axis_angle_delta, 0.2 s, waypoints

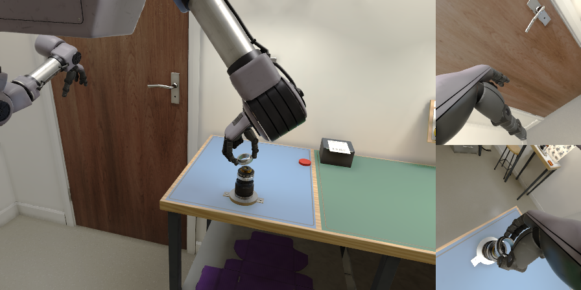R 243 -361 147, 12 -26 -96, -36 89 -29, 43, tips 15 15 124, 23 73 126, 5 74 125, -12 42 56, -27 39 51. L 419 353 252, 17 30 -94, -98 -2 -18, 96, tips 15 12 123, 26 -105 124, 5 -106 125, -16 -106 122, -40 -102 103. Base. Camera -575 -470 544, 89 21 -40, 25 -97 5

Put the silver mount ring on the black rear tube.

right position: 0.3 -0.5 0.2; rotation: 0.85 0.36 0.39 7.8; gripper: 2.8; thumb: 0.1 1.6 -0.2; index: -0.1 -0.7 -0.2; middle: 0.0 -0.7 -0.2; ring: 0.0 0.1 0.0; little: 0.0 0.0 0.0
left position: 0.0 0.0 0.0
